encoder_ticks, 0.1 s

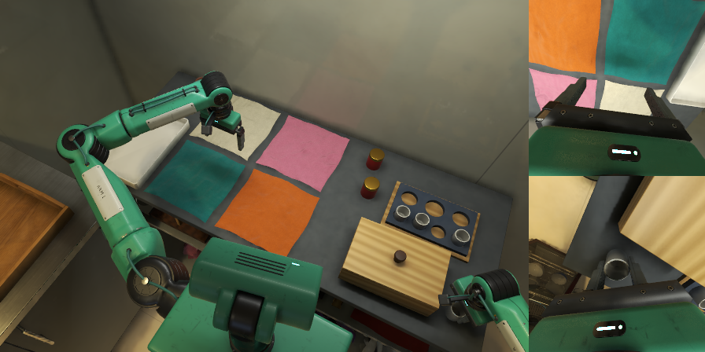R joints 94 84 -98 126 -92 86 -92, 424 -410 51, 1 0 -100, 71 71 1, 41. L joints 110 65 -98 105 101 -98 40, 544 384 187, 0 0 -100, 0 100 0, 110. Torso joints 523. Base. Camera -57 -93 1132, 48 27 -84, 48 -88 -1
3119,3000,929,3484,996,3022,997,41,3294,2787,937,3239,3192,937,2502,110,523,0,0,2048

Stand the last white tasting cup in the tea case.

3148,3001,968,3485,1039,3076,996,35,3294,2787,937,3239,3192,937,2502,110,523,0,0,2048
